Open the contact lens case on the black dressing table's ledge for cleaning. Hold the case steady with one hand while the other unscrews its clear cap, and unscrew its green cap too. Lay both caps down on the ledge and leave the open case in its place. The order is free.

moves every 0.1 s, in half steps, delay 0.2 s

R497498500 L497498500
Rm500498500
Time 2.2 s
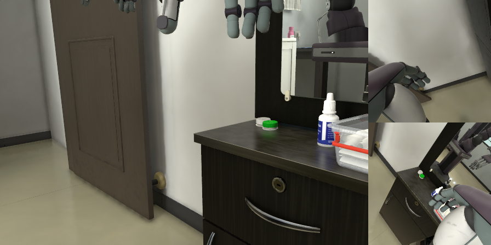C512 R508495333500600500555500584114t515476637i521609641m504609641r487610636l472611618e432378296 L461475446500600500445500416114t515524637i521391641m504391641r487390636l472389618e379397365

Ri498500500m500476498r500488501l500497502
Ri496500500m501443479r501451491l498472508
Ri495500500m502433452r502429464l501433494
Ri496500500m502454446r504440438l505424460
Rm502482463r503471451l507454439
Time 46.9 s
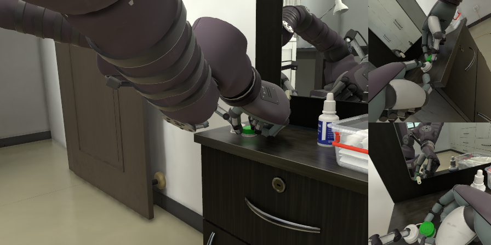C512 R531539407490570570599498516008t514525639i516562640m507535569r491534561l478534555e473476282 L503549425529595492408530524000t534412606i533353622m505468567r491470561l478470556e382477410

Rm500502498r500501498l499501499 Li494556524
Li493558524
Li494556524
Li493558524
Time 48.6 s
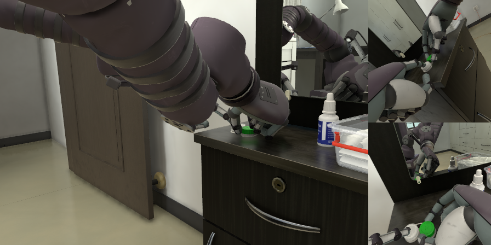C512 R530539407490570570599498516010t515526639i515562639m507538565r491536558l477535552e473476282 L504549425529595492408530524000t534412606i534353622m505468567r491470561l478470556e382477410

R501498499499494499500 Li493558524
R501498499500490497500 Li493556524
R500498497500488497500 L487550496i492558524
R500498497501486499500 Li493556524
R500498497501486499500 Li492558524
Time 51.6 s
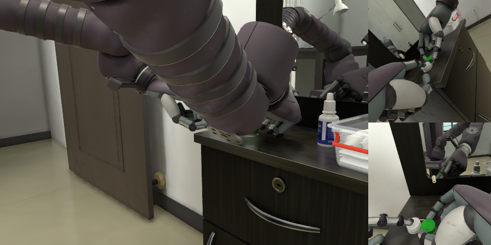C512 R530539406470571564585490551006t518532638i514569639m507538565r491537558l477535552e473474285 L504549425530595492408531525000t534412606i534353622m505468567r491470561l478470556e382478411

Rt497531485i508446470 Li489557524
Li489555524
R493498499500494500500 Li489557524
R494498497501486499500e498486514 Li489555524
R494498497503480497500 Li489557524
R497498494503476497500 L486552501i488556524
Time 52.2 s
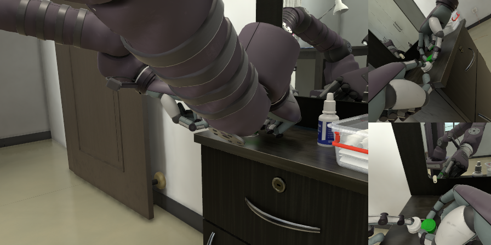C512 R529539406469570564584489553004t516534637i515567638m507538565r491537558l477535552e473474285 L504549425530595492408531525000t534412606i534353622m505468567r491470561l478470556e382478411

R500498492503476497500t499528488i506452473 Li488558525
R500498492504476496500 L485550505i488557525
R497498492504478496500 Li488559525
Li488557526
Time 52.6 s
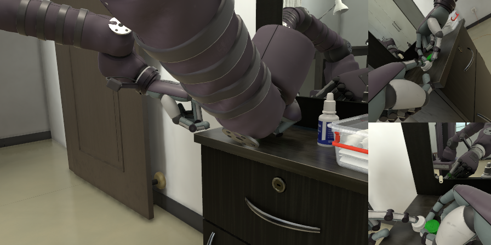C512 R528539406463570561577487563001t515535637i515565638m507538565r491537558l477535552e474473289 L504549425529595492408531526000t534412606i534351620m505468567r491470561l478470556e382478411

Rt499528487i507451474 L487550505i488559525
Li488557526
Li488559525
Li488557526
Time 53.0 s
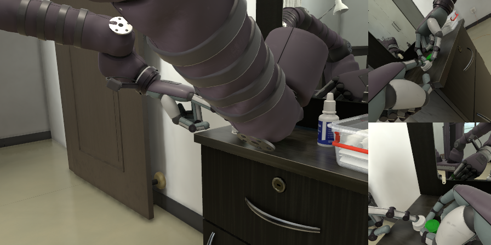C512 R528539406460570560573485566000t516537637i514566639m507538565r491537558l477535552e474474290 L504549425529595492408530526000t534412606i535351620m505468567r491470561l478470556e383479411

Rt498522490i506458480 Li487559525
R497498497499498501500t499508497i502483495 L485550505i487557525
R500498497496498504500t500499500i500501500 L485550505509496529500i487559525
R501498499493498505500t500498500i500503500 L483550504509496532500i487557525
R504498501490498508500t500496500i500505500 L483550504510496533500i487559526
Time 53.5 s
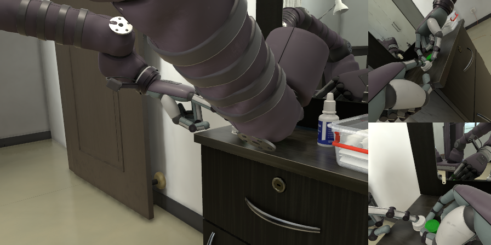C512 R528539406460570560573485566002t516535637i514566639m507538565r491537558l477535552e474474290 L504549425529595492408531526000t534412606i534351620m505468567r491470561l478470556e383479411

R506498503492498509500t499483501i500505500m500498506r500498505l501498504 L482552502510498533500i488558526
R507498504491500510500t499480502i501505501m500499507r500498506l501498505 L482552502509498535500i490561527
R507498501492512509500t499486502i501505501m500499507r500498506l501498506 L482552499509498535500i492560528
R504498498493526507500i501504501m500500507r500498506l500499506 L480550498509498535500i492563529
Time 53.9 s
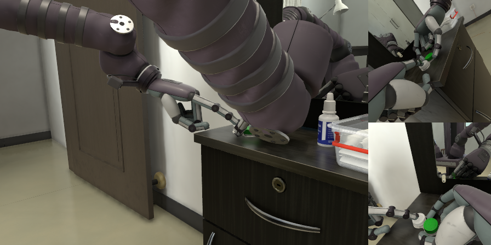C512 R529539405456570556573492568019t516522638i514574640m507536570r491535562l477533556e474471296 L503549425526596493407526526000t534412606i529348617m505468567r491470561l478470556e384478409

R503498497495538506500t499498500i500501500m500499507r500498506l500499505 L480552495510500536500i493562530
R503500494495542506500t499500500m500499506r500498505 L480552495i494564530
R501500496496544507500t500501500 L480552495509502535500i496563531
R500498494495544509500i500498500 Li495565532
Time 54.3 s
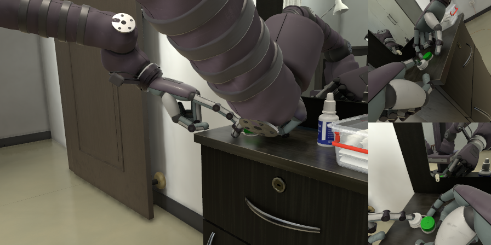C512 R530539405461570560582497557027t515515639i515578640m507536578r491533568l478532562e472468295 L503549426522597495406523525000t534412606i527345614m505468567r491470561l478470556e385478407

R498498496496544507500i500495500 L481552494507502534500i496564533
R498498496496544507500i500492500 Li496566533
R500500497497538506500i500492500e501520466 Li498565533
R501498496497530506500 L483554492509502529500i497567533
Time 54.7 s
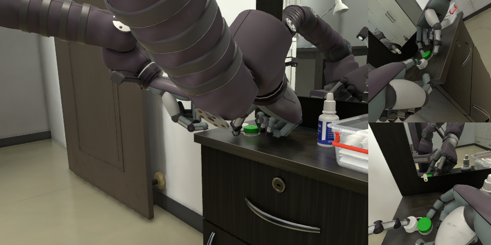C512 R531539405475571566594502533023t515516640i515573640m507535580r491532570l478532562e470467288 L502549426520598495405520525000t534412606i529343612m505468567r491470561l478470556e385479406

R501498499499520504500i500496500 Li497565533
Ri500497500 Li497567533
Li497566534
Ri500498500 Li497567534
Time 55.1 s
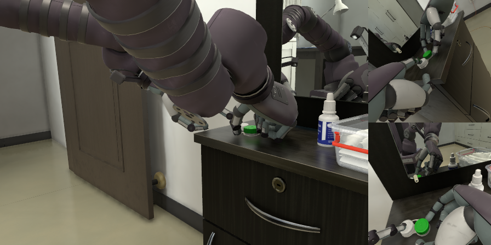C512 R532539405483571569598505519020t515517640i515568641m507535580r491532570l478532562e470468286 L502549426520598495405520524000t534412606i531343612m505468567r491470561l478470556e385478406

Li497566534
Li497567534
R497498503500502497500t500501500 Li497566534
R499500507500508497500 Li496567534
R499500510501514496500 Li496566534
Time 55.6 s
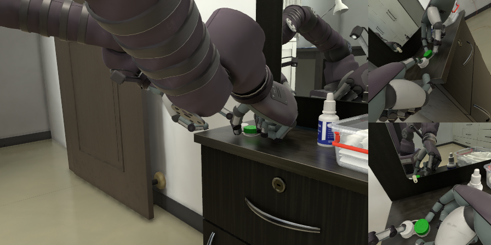C512 R532539405483570569598505519020t515517640i515567641m507535580r491532570l478532562e470468286 L502549427520598495405520523000t534412606i533343612m505468567r491470561l478470556e385478406

R501500514501516496500 Li496567534
R501498511501516496500 Li496566534
R500496508 Li496567534
R499498504 Li496566534
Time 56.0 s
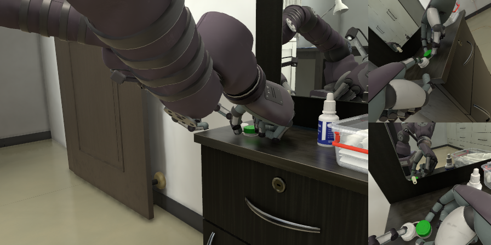C512 R532539407490571570599503511018t515517640i515566641m507535580r491532570l478532562e472473284 L502549427520598495405520523000t534412606i534343612m505468567r491470561l478470556e385478406

Li496567534
Ri500501500 Li496566534
Li496567534
Rt500505500i500495500 Li496566534
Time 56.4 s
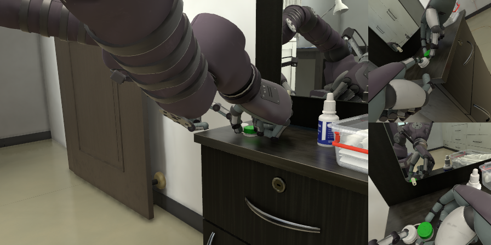C512 R532539407492571570600502508019t515517640i515566641m507535580r491532570l478532562e472473284 L502549427520598495405520523000t534412606i535343612m505468567r491470561l478470556e385478406

Li495567534
Rt500505500i500494500 Li495566534
Rt501500500i500499500 Li495567534
Rt501514497i502484494m500500499r500500499l500500499 Li495566534
Rt503530490i504469485m500500496r500500496l500500497 Li495567534
Rt504543482i506457475 Li495566534
Rt504542483m500500496r500500496l500501497 Li495568534
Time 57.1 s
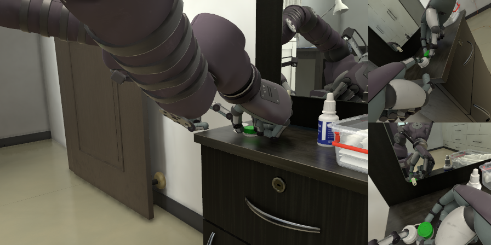C512 R533539407492571571600502508012t515522639i515562641m507535579r491532569l478532562e472474284 L502549427520598495405520522000t534412606i535343612m505468567r491470561l478470556e385478406

Rm500500496r500501496l500501497 Li495566534
Rt504541483m500500496l500501497 Li495567534
R500498500m500500496r500501497l500501497 Li495566534
Rm500500496r500501497l500501497 Li495567534
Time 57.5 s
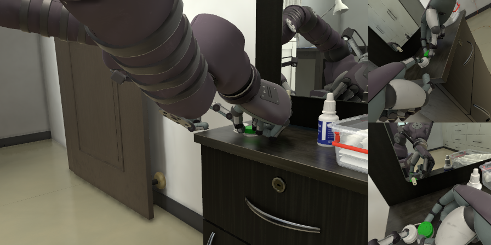C512 R532539407492571571600502508010t515524639i515561640m507535574r491532565l478533558e472474284 L502549427520598495405520522000t534412606i535343612m505468567r491470561l478470556e385478406

Li495566534
Rm500501496r500501497l500501497 Li495567534
Li495566534
Li494567534
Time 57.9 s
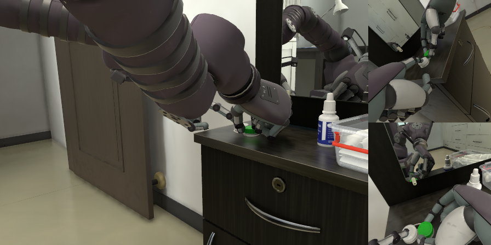C512 R533539407493571571600502508009t515524639i515562640m507535569r491534560l478534554e472474284 L502549427520598495405520523000t534412606i536343612m505468567r491470561l478470556e385478406

Ri506457476m500501499r500502499l499501499 Li493566534
Li492567534
Li492566534
L483552490i492567534
